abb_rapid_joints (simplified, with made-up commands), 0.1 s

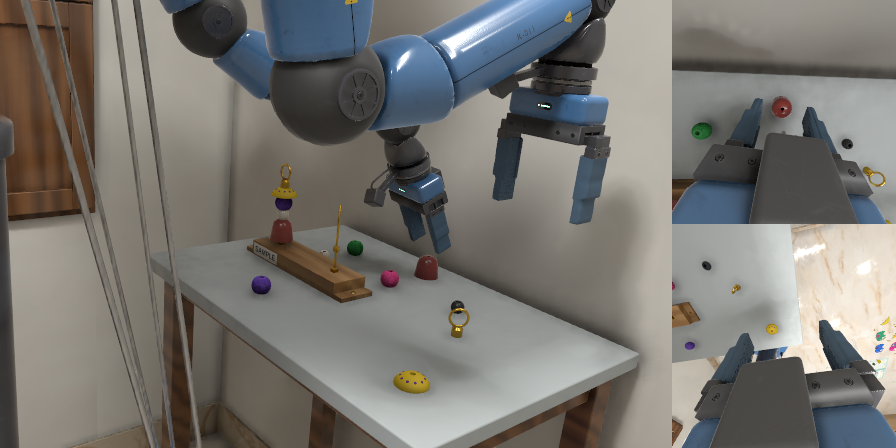R joints 6 5 111 0 -115 -6, 448 -251 235, 0 0 -100, 0 -100 0, 94. L joints -17 23 51 -5 -49 11, 627 63 71, 43 -6 -90, -15 -99 0, 58. Torso joints 830. Base. Camera -229 -681 411, 63 73 -28, 77 -63 9
T_ROB_R: MoveAbsJ [5.6,4.5,110.8,0.0,-115.1,-5.6], v10, fine, tool0;
T_ROB_R: g_MoveTo 94.0;
T_ROB_L: MoveAbsJ [-17.1,23.3,50.7,-5.1,-48.9,10.9], v10, fine, tool0;
T_ROB_L: g_MoveTo 58.0;
Set_torso [830.2];
Set_base [0.0,0.0,0.0];

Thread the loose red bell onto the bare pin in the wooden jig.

T_ROB_L: MoveAbsJ [-17.1,26.2,40.5,-5.7,-40.7,11.8], v500, fine, tool0;
